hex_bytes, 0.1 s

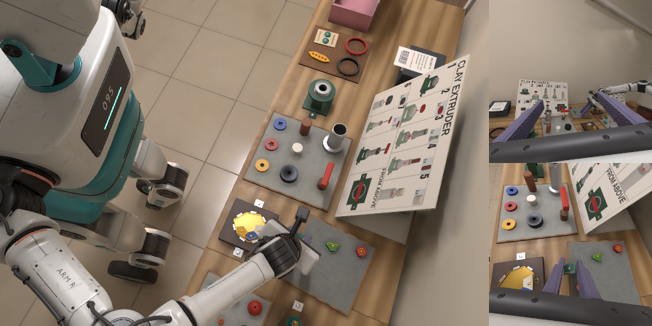R 145 953 235, 32 87 38, 77 0 -64, 28. L -80 621 709, 68 7 -73, -67 -33 -66, 128. Base. Camera 1011, 0 91 41, 100 -1 0

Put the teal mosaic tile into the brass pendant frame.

7EB7C17E67907F78CFD2D800800800800800800000800800800
